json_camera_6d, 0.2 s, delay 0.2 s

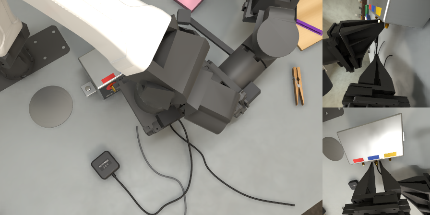R -48 -43 642, -15 15 98, 85 -49 20, 17. L 18 -10 632, -70 71 8, 26 16 95, 0. Camera 647, -2 -30 -96
{"right": {"position": [-0.048, -0.043, 0.642], "rotation": [-0.510, -0.858, 0.051, 0.847, -0.491, 0.204], "gripper": 0.017}, "left": {"position": [0.018, -0.010, 0.632], "rotation": [-0.660, -0.692, 0.292, 0.259, 0.155, 0.953], "gripper": 0.000}}

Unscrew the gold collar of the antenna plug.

{"right": {"position": [-0.046, -0.045, 0.642], "rotation": [-0.458, -0.885, 0.085, 0.780, -0.354, 0.516], "gripper": 0.017}, "left": {"position": [0.018, -0.011, 0.632], "rotation": [-0.659, -0.692, 0.293, 0.259, 0.156, 0.953], "gripper": 0.000}}
